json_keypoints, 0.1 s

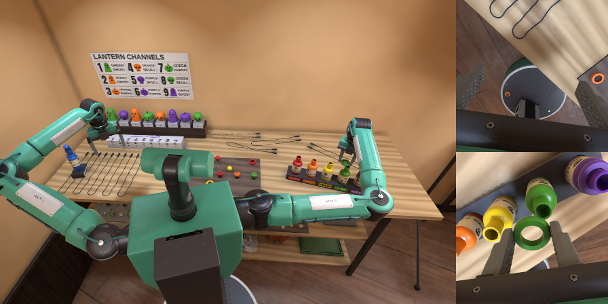R 317 -790 182, 0 2 -100, -75 -66 -1, 43. L 558 308 303, 0 0 -100, 29 -96 0, 110. Base. Camera -415 -48 1010, 74 -15 -65, -22 -97 -2
{"right": {"points": [317.2, -792.1, 302.3, 340.4, -769.5, 182.6, 293.4, -810.9, 182.1]}, "left": {"points": [557.6, 308.0, 422.9, 576.7, 245.5, 303.1, 538.4, 369.7, 302.7]}, "base": [0.0, 0.0, 0.000]}

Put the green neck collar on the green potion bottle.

{"right": {"points": [313.9, -812.5, 288.8, 333.1, -794.3, 168.8, 293.4, -829.1, 168.8]}, "left": {"points": [557.8, 308.2, 423.0, 576.9, 245.5, 303.3, 538.5, 369.8, 302.8]}, "base": [-0.1, 0.0, 0.000]}
